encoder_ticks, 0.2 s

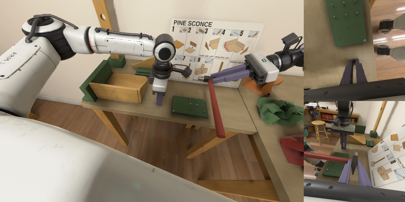R joints 73 32 -55 54 -58 91 -78, 566 -111 122, -15 85 -50, 99 17 0, 21. L joints 95 29 -97 101 93 -85 -9, 444 97 13, 1 0 -100, -99 -16 -1, 10. Torso joints 291. Base. Head 20 52. Camera 141 26 413, 58 21 -79, 34 -94 0
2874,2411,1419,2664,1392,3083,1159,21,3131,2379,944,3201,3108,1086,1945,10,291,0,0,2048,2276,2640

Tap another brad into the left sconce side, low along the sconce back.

2875,2409,1419,2660,1395,3086,1161,0,3142,2407,930,3223,3113,1095,1936,10,291,0,0,2048,2275,2640
